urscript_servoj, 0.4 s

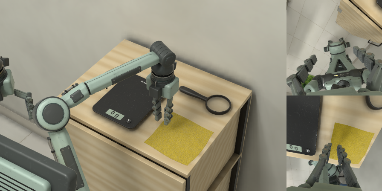R joints 139 -16 103 90 43 94 156, 437 -445 54, 0 1 -100, -71 -71 0, 20. L joints 155 13 -112 78 -29 102 -121, 407 -3 164, 0 0 -100, 0 -100 0, 116. Torso joints 268. Camera -560 -248 1112, 72 -10 -69, -17 -98 -4
servoj([2.4287, -0.2865, 1.8014, 1.5687, 0.7577, 1.6386, 2.7203]) # right
rq_move(210) # right
servoj([2.7051, 0.2214, -1.9503, 1.3558, -0.4981, 1.7877, -2.1091]) # left
rq_move(0) # left
set_torso([0.268])

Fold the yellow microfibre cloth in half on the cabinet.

servoj([2.3994, -0.2998, 1.8090, 1.6184, 0.7885, 1.5958, 2.7096]) # right
